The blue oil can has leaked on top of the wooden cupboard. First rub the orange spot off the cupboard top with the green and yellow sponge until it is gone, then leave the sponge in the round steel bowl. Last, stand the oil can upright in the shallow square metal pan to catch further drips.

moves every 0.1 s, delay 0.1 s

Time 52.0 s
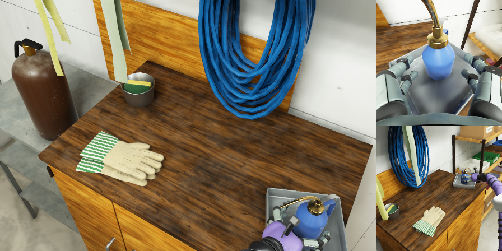C546 R569704364568541561567500426097t518443647i518556647m482557647r482444647e444678310

R469473473t500487500i500514500m500514500r500485500
R471475475t500490501i500514500m500514500r500486500
R478481481
R486487487t500495500
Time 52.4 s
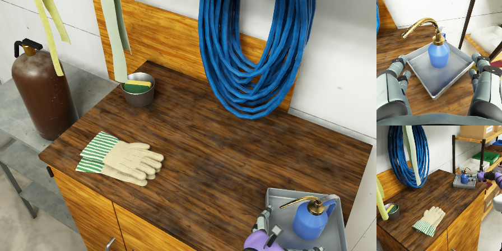C546 R557694354568540561567500426126t518430647i518572647m482573647r482428647e433670306

R492493493i500501500r500499500
R497497497
hold
hold
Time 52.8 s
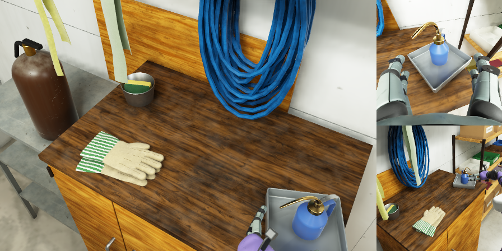C546 R554691351568541561567500426126t518426647i518574647m482574647r482426647e429667304

hold
hold
hold
hold
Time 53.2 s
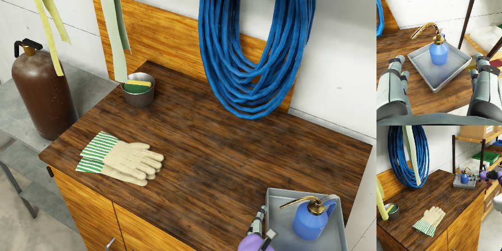C546 R554691351568541562567500426126t518426647i518574647m482574647r482426647e429667304

hold
hold
hold
hold
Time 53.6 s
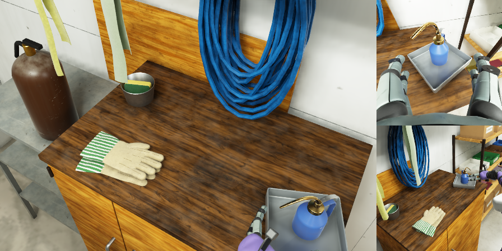C546 R554691351568541562567500426126t518426647i518574647m482574647r482426647e429667304

hold
hold
hold
hold
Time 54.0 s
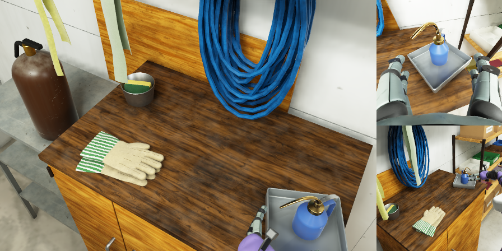C546 R554691351568541562567500426126t518426647i518574647m482574647r482426647e429667304

hold
hold
hold
hold
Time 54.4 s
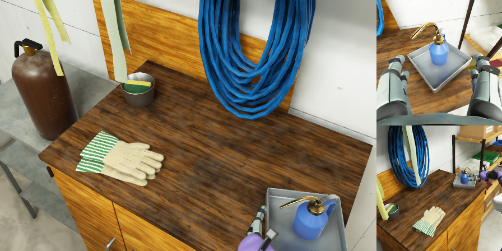C546 R554691351568541562567500426126t518426647i518574647m482574647r482426647e429667304

done
